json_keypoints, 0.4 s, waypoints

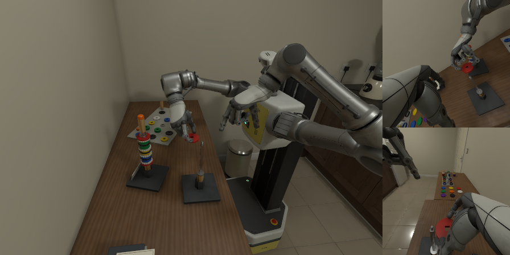R 531 235 289, -46 19 -87, 43 90 -2, 31, tips 14 18 124, 16 81 124, 7 49 68, -11 46 60. L 401 336 383, 0 0 -100, -100 0 0, 73, tips 9 10 133, 17 -112 134, 7 -47 80, -10 -43 71. Base. Camera 690 834 710, -21 -83 -52, -97 23 2
{"right": {"points": [586.3, 211.3, 393.4, 520.5, 211.7, 289.9, 542.4, 257.6, 288.6], "thumb": [14.1, 17.8, 124.2], "index": [16.4, 81.3, 123.7], "middle": [6.8, 48.5, 68.0], "ring": [-11.5, 46.3, 60.4]}, "left": {"points": [400.8, 336.3, 502.5, 353.9, 336.3, 382.6, 447.2, 336.4, 382.4], "thumb": [8.7, 10.1, 133.0], "index": [16.5, -112.2, 134.0], "middle": [7.1, -46.7, 80.5], "ring": [-10.3, -43.1, 71.2]}, "base": [0.0, 0.0, 0.000]}

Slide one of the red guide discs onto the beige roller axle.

{"right": {"points": [587.4, 210.9, 393.4, 525.1, 218.9, 289.5, 540.6, 251.1, 288.8], "thumb": [14.1, 32.8, 121.1], "index": [18.4, 66.6, 119.0], "middle": [6.8, 48.5, 67.9], "ring": [-11.5, 46.0, 60.9]}, "left": {"points": [400.8, 335.9, 502.7, 353.8, 336.0, 382.7, 447.5, 336.0, 382.6], "thumb": [8.8, 9.9, 133.1], "index": [16.4, -112.5, 134.8], "middle": [7.1, -46.7, 80.4], "ring": [-10.3, -43.1, 71.1]}, "base": [0.1, -0.1, 0.000]}
